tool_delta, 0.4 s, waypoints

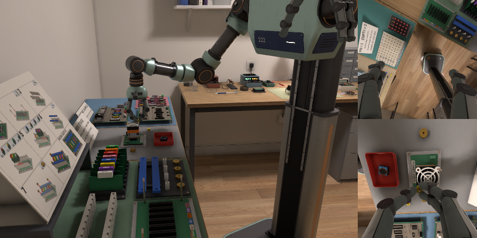R -181 423 1229, 0 100 0, -99 0 -10, 3, tips 0 -10 146, 12 11 147, -12 10 147. L 271 31 625, 0 100 0, -48 0 88, 126, tips 0 75 145, 12 -74 147, -12 -74 147. Base. Camera 526, 0 33 94, 100 0 0

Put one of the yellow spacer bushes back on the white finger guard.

R496498484500500500514t500490500i500510500m500510500 L500500500500500500500 B499499500
